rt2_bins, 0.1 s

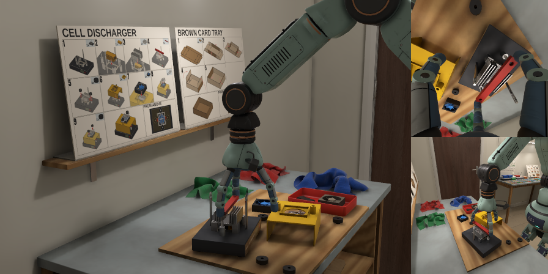R 503 33 107, 0 0 -100, 97 23 0, 136, tips 0 -75 148, 69 34 147, -68 34 147. Base. Camera -24 1043 495, 52 -83 -20, -85 -53 -1

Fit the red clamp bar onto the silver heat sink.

0 128 128 126 127 126 128 38 128 128 128 128 128 128 128 128 128 128 128 128
